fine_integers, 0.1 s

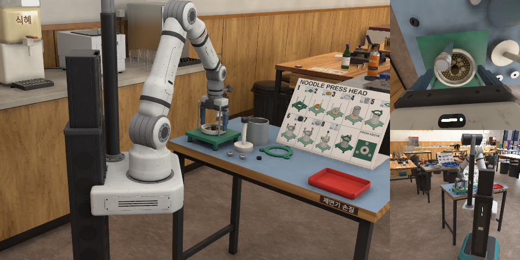R 333 367 78, -1 -1 -100, 67 -74 0, 110. Base. Camera 49 -1415 656, 11 94 -32, 99 -11 3
33260,36677,7814,29304,11254,-120,10988,0,0,0

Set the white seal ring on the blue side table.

33283,36695,6832,29309,11256,-107,6988,29,2,-1
